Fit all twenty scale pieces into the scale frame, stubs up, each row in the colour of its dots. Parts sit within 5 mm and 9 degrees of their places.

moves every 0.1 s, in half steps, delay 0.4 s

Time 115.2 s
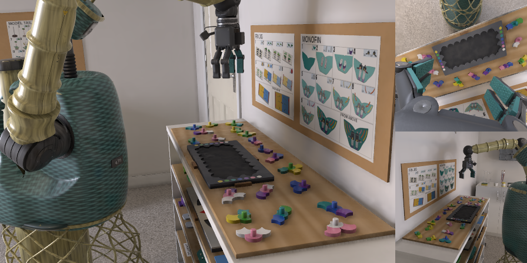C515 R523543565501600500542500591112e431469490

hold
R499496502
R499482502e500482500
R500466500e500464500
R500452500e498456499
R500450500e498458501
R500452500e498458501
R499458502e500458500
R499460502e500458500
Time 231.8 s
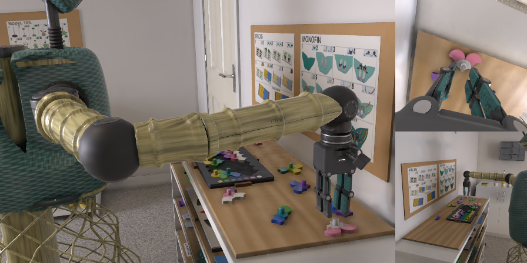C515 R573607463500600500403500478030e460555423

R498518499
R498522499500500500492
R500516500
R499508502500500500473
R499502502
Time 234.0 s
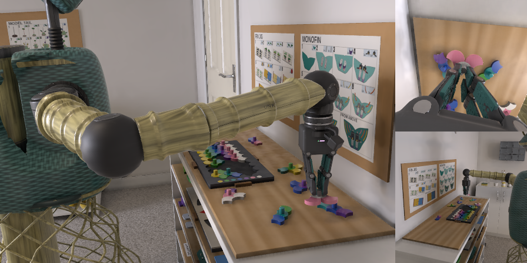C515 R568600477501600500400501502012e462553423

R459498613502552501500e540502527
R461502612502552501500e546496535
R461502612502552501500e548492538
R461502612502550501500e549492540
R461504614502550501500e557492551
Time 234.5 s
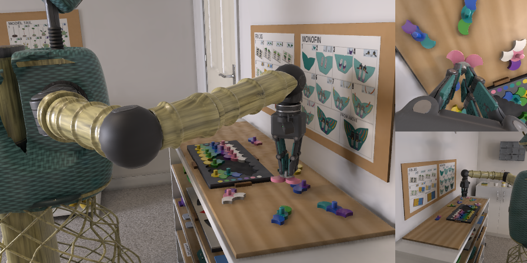C515 R556599511501600499415501553012e470552429

R459506613499552502500e558492553
R461506612500552500500e559490559
R461506612502550501500e557490563
R468506589502540501500e546496552
R481508555500524500500
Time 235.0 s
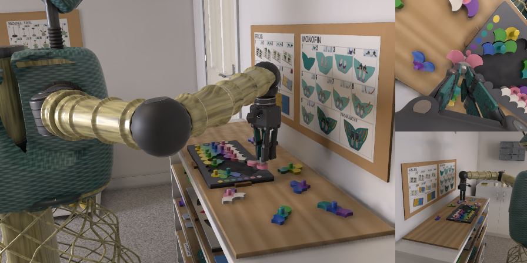C515 R546600541501600500450501586012e483550439

R491516525502512501500
R497526505
R500522500
R500510500500500500500
hold
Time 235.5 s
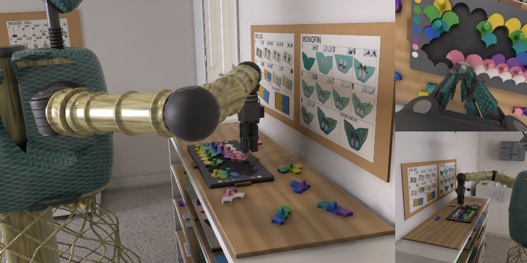C515 R537602566500600499487501599012e497548454

hold
hold
hold
hold
R500496500
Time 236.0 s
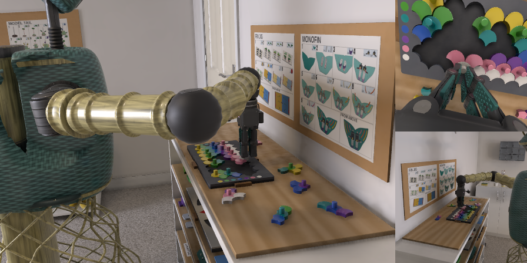C515 R537606567500600500489500599012e497549454

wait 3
R498502499
R498508499
R498510499
R500510500
R500508500e500508500
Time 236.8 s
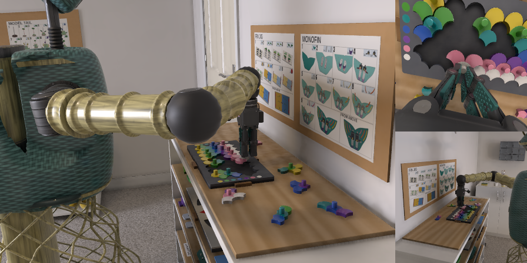C515 R537605567500600500489500599012e497549454

R500508500e499510496
R502506501e501508498
R505502503
R507504504
R507502504
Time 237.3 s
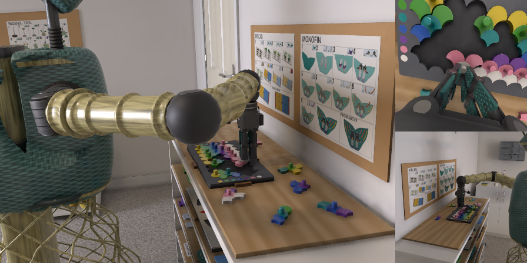C515 R537608567500600500489500599012e497550454

R503502503
R499502502
hold
R500500500
hold
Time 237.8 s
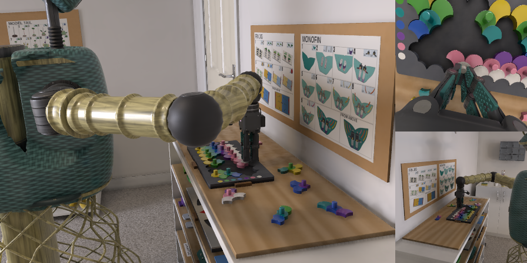C515 R538609567500600500489500599012e498551454

hold
R499500502500502500510
R499500502500502500506
hold
hold
R498496499
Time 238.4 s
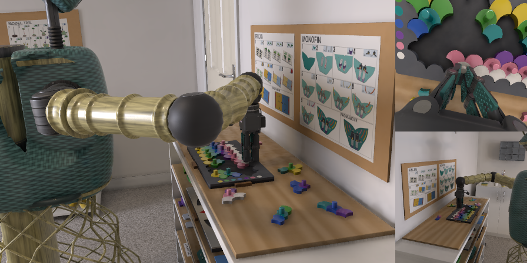C515 R539610567500600500489500599012e498551454

R498490499
R500480500
R499472502
R503470495500500500512
R512470480e490492491
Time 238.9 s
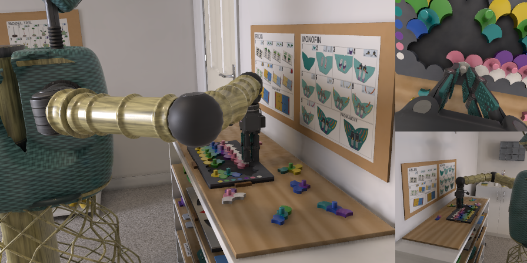C515 R539610567500600500490500599018e498551454

R524476457e480502476
R542486429e467502462
R554492409e459502454
R556496401500502500500e457508453
R558496402e460506458
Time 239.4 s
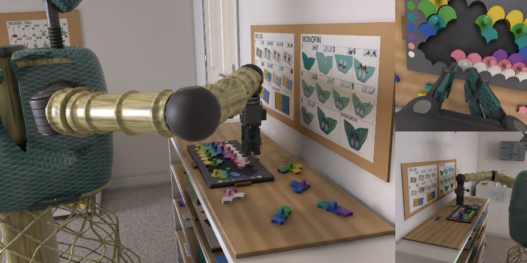C515 R540603565500600500490500599029e497548453

R555500403e467506468
R556506401498502499500e469506471
R556516401e469510471
R548524416e477510479
R531528446e487508488
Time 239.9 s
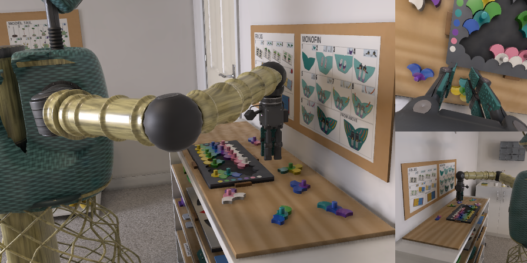C515 R553600541500600501490499600030e486549442

R515522475e493508494
R505510495e499508498
Re502506501
R499500502
hold
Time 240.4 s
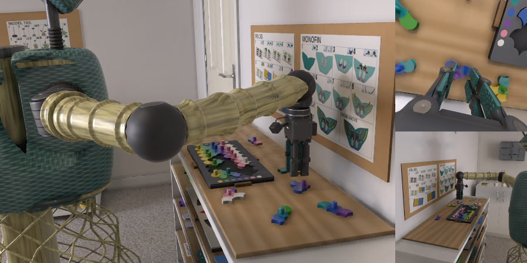C515 R566605518499600501491499600030e479552436

hold
hold
R499498504
hold
hold
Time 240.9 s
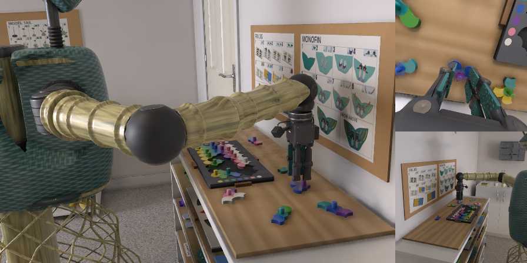C515 R567607517500600500491500600030e479553435

hold
R499508502
R499518502
R500522500
R498520499500500500492
R498514501
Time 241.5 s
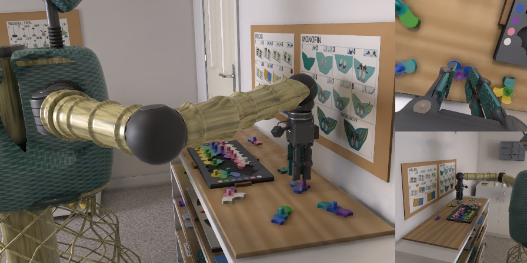C515 R567607517500600500491500600030e479553436

R499506502500500500475
R499502502
hold
hold
hold
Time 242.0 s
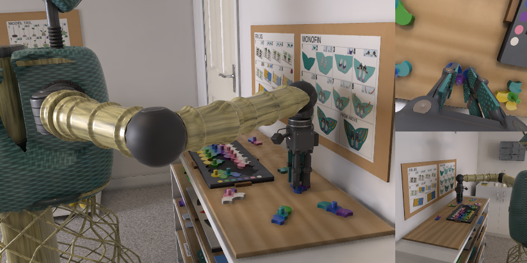C515 R567612517500600500491500600022e479554435

R500492500
R500482500
R499468502
R497458503
R488456515
R475460531500498500500e505492505
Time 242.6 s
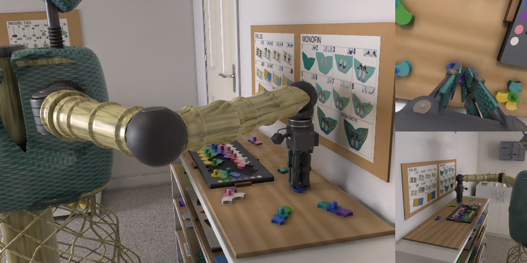C515 R567611517499600500491500600012e479554435

R453472558500494500500e507498506
R432484581500492500500e513498512
R421490593500490500500e518488517
R421494594499490502500e523492521
R421498594499490502500e530496527
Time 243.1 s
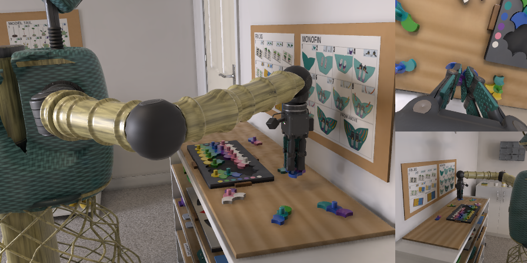C515 R564601520500600500491500600012e479550436

R421500593501490502500e533496532
R421502593502490501500e535490539
R421504594502492501500e540492544
R422506595501492502500e545498547
R426508590501490502500e546498552
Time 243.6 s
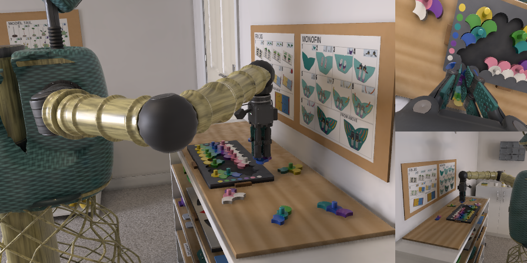C515 R542599547501600499481501598012e485549441

R445512564
R470512535500496500500
R488520513
R497528505
R499520502
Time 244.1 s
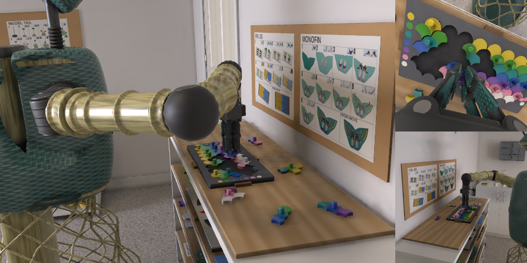C515 R522601571500600499473501596012e496547453

R500506500
hold
hold
hold
hold
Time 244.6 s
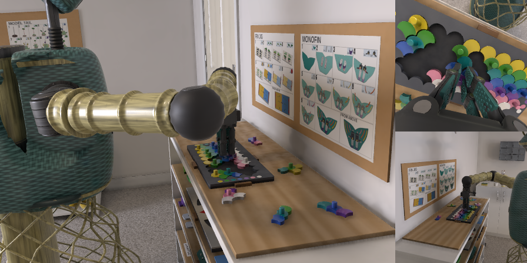C515 R519606574500600500472501596012e499548456

R500500500
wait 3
R500502500
R500508500
R500510500
R499510502
R499508502
R500508500e501514498
R500506500e499510496
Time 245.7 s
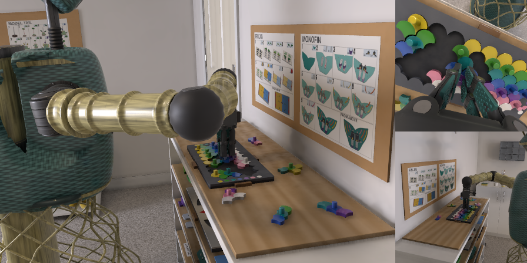C515 R520607574500600500472500596012e499548456

R498508499e499502498
R498506501e501504502
hold
hold
hold
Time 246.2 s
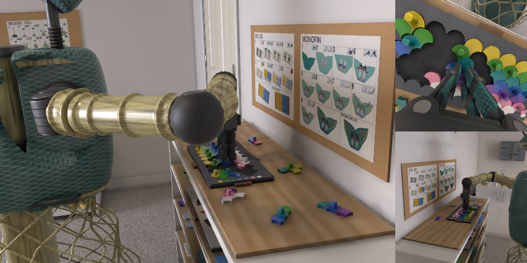C515 R520609574500600500472500596012e499550456

hold
R500500500500500500510
R500500500500500500506
hold
hold
R499496502
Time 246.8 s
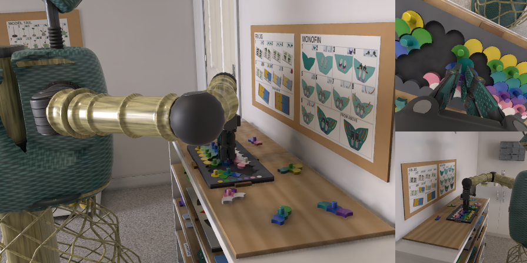C515 R519610574500600500472501596012e499551456

R499490502
R499480502
R500472500
R504468507500504500512
R511470522500510500500
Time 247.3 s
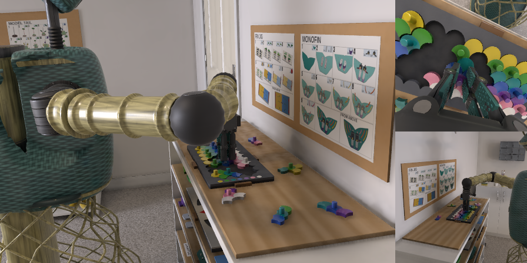C515 R519610574500600500472500596018e499551456

R525476546500524500500e531490546
R542484574500540500500e547490571
R552492593500548500500e555490587
R554494598500552500500e553488595
R554496598500552500500e549492596
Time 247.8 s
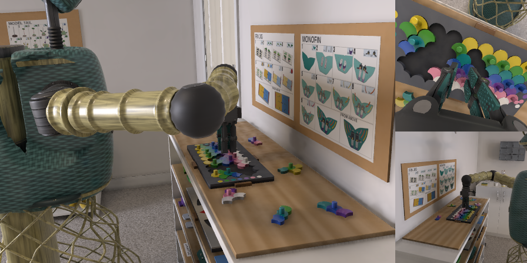C515 R520603575500600500474500597025e500546458

R554498598501552498500e542488596
R554502598501552498500e538492597
R555504596501552498500e533498594
R557508596501552496500e529496599
R556518598501552496500e525504598
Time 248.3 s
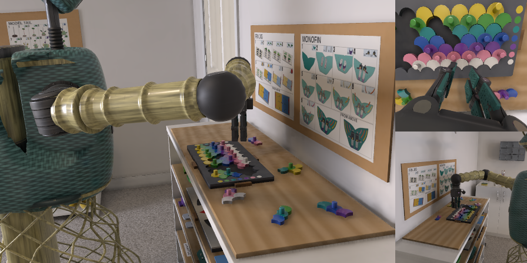C515 R533600596499600499514501599030e514544481

R545524580501542498500e519508584
R528530549501526498500e511516551
R515524523503514497500e505514520
R504512507
hold
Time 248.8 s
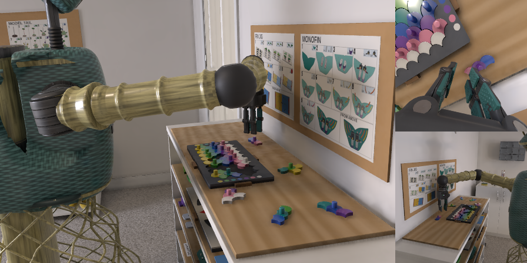C515 R550602625499600499564501577030e523543509

hold
R501500498500500500500
R501504498
R498514499
R498520499
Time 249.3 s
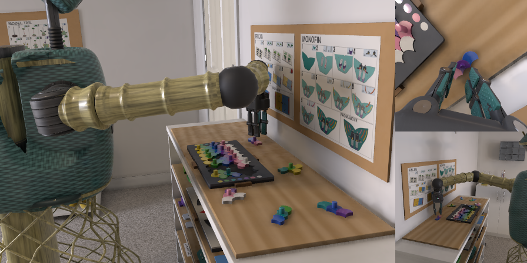C515 R554607633500600500573500568030e525545516

R500522500
R500518500500500500492
R499512502
R499506502500500500474
hold
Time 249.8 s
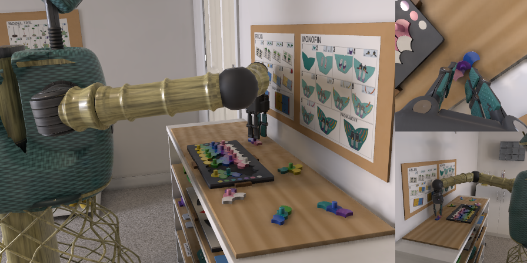C515 R554609632500600500573500568030e525546516

hold
hold
R498494499e501506498
R498486499
R500476500
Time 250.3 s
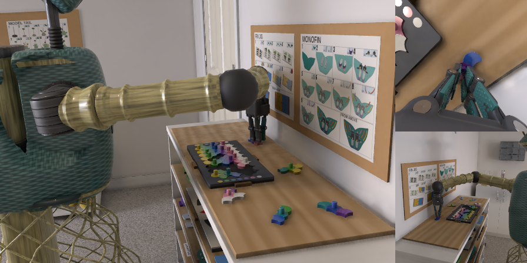C515 R554612632500600500573500568012e525547516

R500464500
R498458491500498500500e496480491
R494458476500496500500e494486476
R486468446500488500500e488488445
R477482411500480500500e479492409
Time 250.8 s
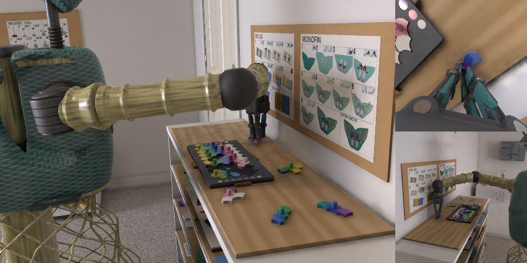C515 R554608632500600500573500568012e525546516

R473488387499474502500e470496388
R473492379499474502500e464502387
R472494381498474501500e459506390
R470496382498472501500e453506390
R470498382499472502500e446504392
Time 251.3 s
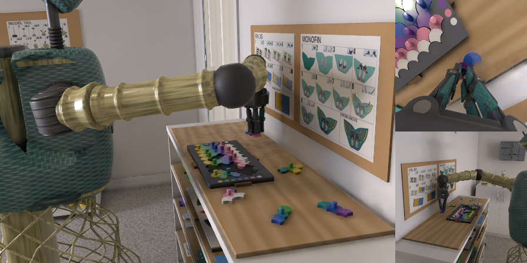C515 R551601621501600500567499574012e522542504

R470500380499474502500e440510393
R470502382498474501500e437514398
R470504380498474501500e430512400
R470506380499472502500e421514400
R470508380499472502500e416516405
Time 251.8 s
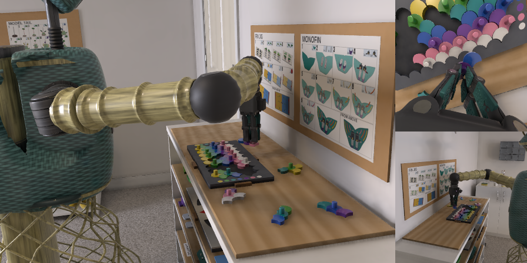C515 R543599588501600501545499589012e509543472

R477510403498478501500e429516425
R485510440498486501500
R493516473
R498524491
R501524498
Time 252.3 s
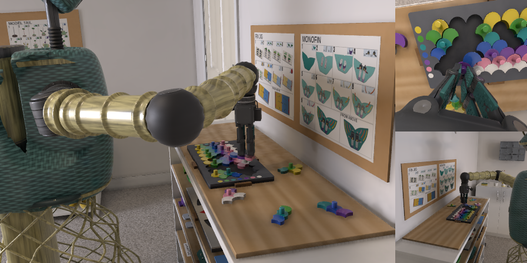C515 R534601552500600501520499598012e488547444

hold
hold
hold
hold
hold
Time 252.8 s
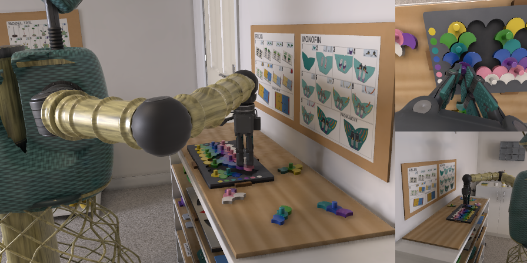C515 R532606547500600500516500599012e482550438

R498504499
R498510501500502500500
R498512501
R500510500
R500508500
R500506500
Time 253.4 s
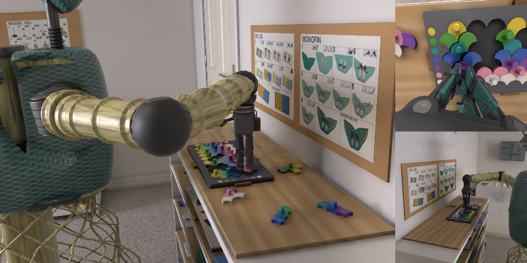C515 R532606547500600500516500599012e482550438

R501504498
R500502494500498500500
R501502490
R502502494500498500500
R501504498
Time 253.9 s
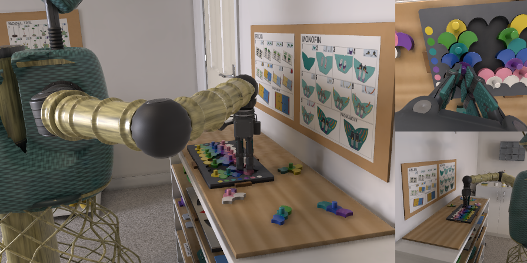C515 R532609546500600500516500599012e482551438

hold
hold
hold
R499500502500500500510
R499500502500500500506
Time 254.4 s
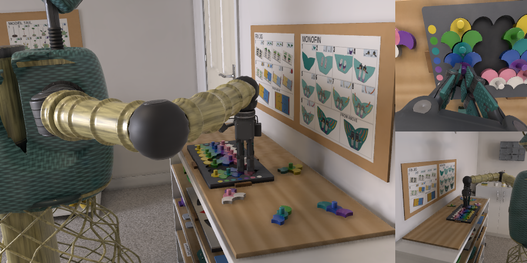C515 R532610545500600500515500599012e481551437

hold
hold
R500496500
R500490500e500504500
R500482500
R499474502
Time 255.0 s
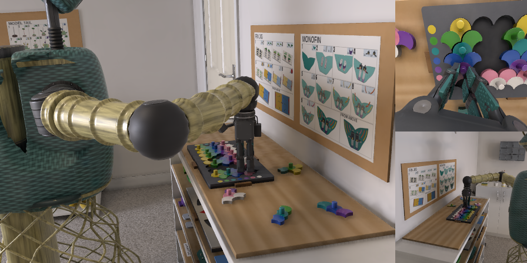C515 R532610545500600500515500599018e481551437

R497468497500502500512
R494470484500506500500
R488476459500512500500
R478484428500520500500e440508455
R471492407500526500500e417514440
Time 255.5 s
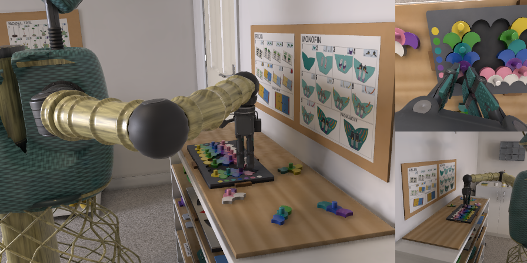C515 R532607545500600500515500599018e480550437

R469498400500528500500e405514437
R468502402498528499500e406518443
R470510403498528499500
R474520414499524502500
R483526441499516502500
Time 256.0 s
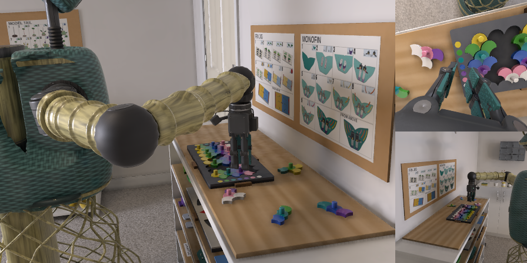C515 R527601527500600500532499595030e467550427

R493522473498508499500
R498512493498504499500
hold
hold
hold
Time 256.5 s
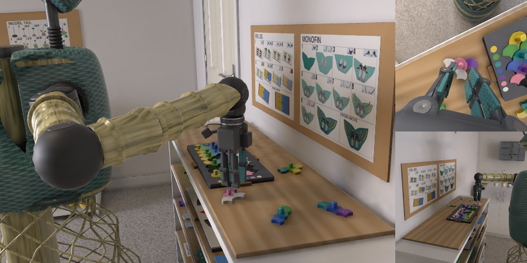C515 R520605507500600501550499587030e444555415

R499510502
R498518501
R498522499
R500520500500500500492
R499514502
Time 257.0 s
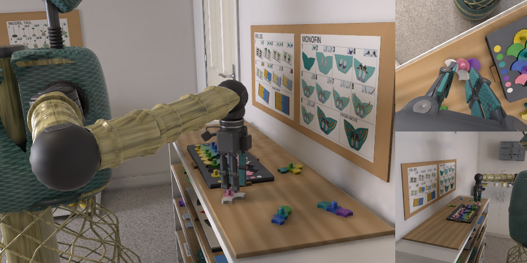C515 R520607505500600500552500586030e442555414

R499506502500500500474
hold
R500500500
hold
hold
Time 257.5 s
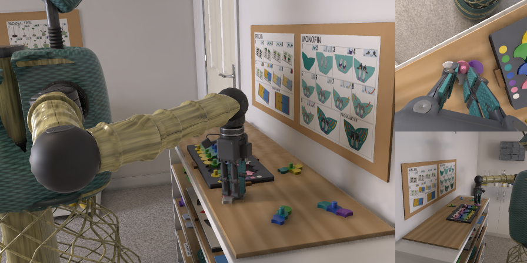C515 R520612505500600500552500586018e442556414

R499492502
R499482502
R499468502
R501458502
R505458514500490500500
R510464532499478502500
R519476561500460500500
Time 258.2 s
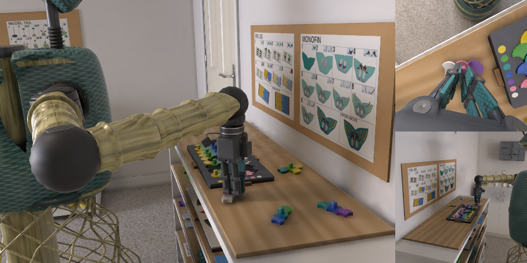C515 R520610505500600500552500586012e442556414

R526488586500442500500e586490542
R530494597500434500500
R530498597500432500500
R530498595501434498500
R530500597502432499500e585490562
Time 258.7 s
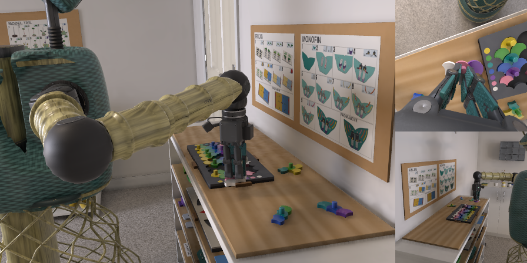C515 R522601512500600500536500593012e450552417

R530504597502432501500e584498566
R527506590500438500500e576498564
R520506565501456498500e551498547
R509510536501476498500e525502523
R503518511502490499500e508508508
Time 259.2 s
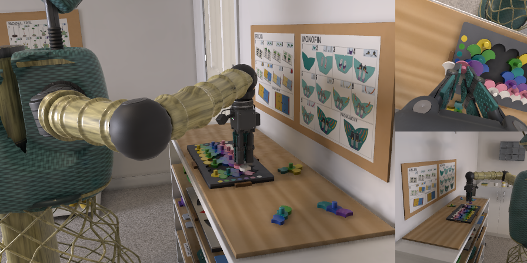C515 R531600539500600500473500596012e475549433

R501526502e501512498
R500518500e500512500
R498506499e499502502
hold
hold
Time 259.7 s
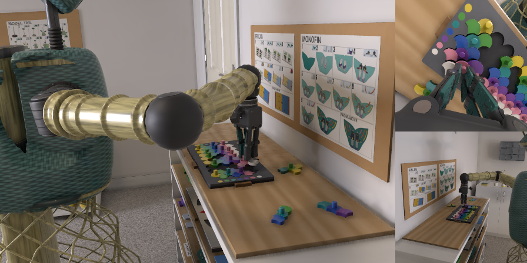C515 R536603553500600500441500581012e488549444

hold
R499504502
R499508502
R500510500
R500508500
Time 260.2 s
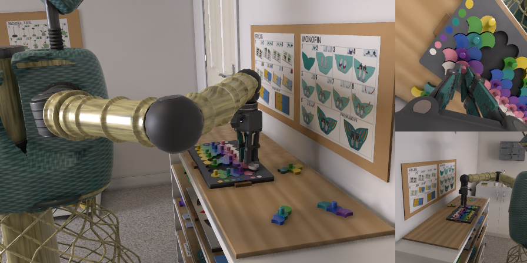C515 R536606553500600500441500581012e488550443

R500508500
R499508502
R499506502
R500506500
R500504500
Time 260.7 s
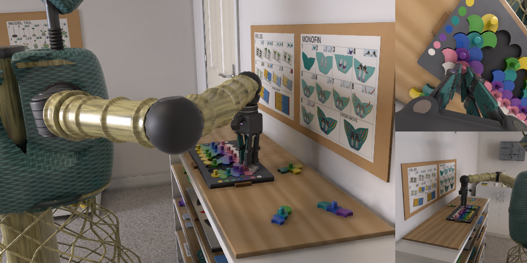C515 R536608553500600500441500581012e488551443

hold
hold
R499498502500500500510
R499500502500500500506
hold
